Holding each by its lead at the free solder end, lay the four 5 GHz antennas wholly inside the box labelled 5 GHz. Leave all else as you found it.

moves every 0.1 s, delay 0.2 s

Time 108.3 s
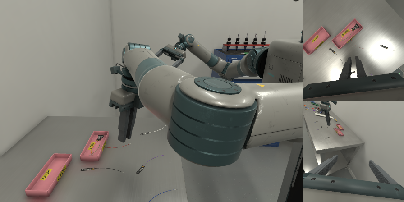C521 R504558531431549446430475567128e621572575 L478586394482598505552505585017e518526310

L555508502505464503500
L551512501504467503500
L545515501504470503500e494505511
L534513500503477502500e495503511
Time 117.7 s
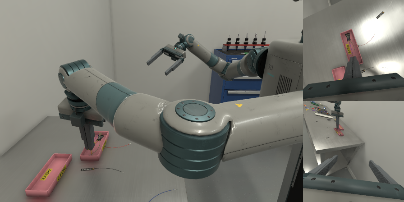C521 R504558531431549446430475567128e621572575 L447593394495596528597511480000e514538319

L502507498494505499500
hold
hold
hold
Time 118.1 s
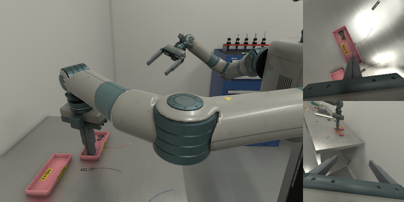C521 R504558531431549446430475567128e621572575 L448599393500599515594505468001e512538326

hold
hold
hold
hold
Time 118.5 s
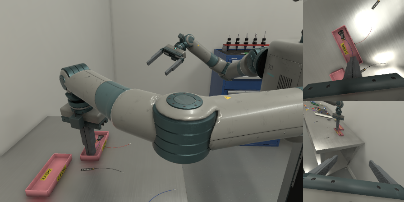C521 R504558531431549446430475567128e621572575 L448599393500599515594505467001e511538327

hold
hold
hold
hold
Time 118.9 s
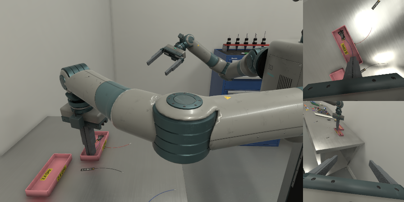C521 R504558531431549446430475567128e621572575 L448599393500599515594505467001e511538327

hold
hold
hold
hold
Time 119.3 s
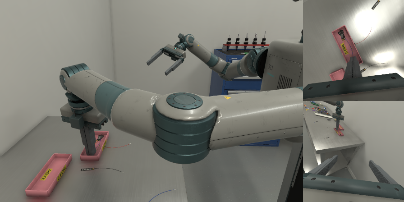C521 R504558531431549446430475567128e621572575 L448599393500599515594505467001e511538327

hold
hold
hold
hold
